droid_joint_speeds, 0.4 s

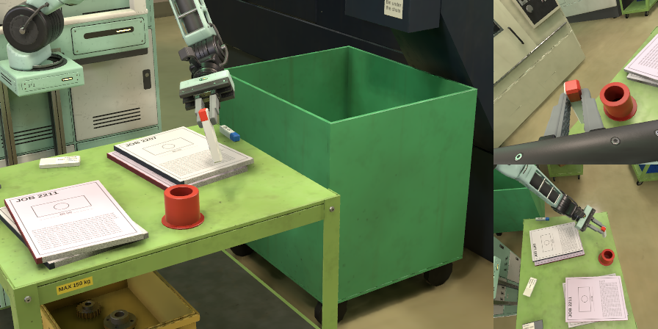R joints -49 45 -18 109 -97 49 -9, 794 54 1073, 81 -46 -36, -56 -78 -26, 17. Torso joints 769. Camera 2230 -689 1645, -80 46 -39, 51 86 -2

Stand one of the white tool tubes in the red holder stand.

[0.20, -0.16, -0.06, 0.07, -0.34, -0.53, -0.63, 1.00, 0.000]
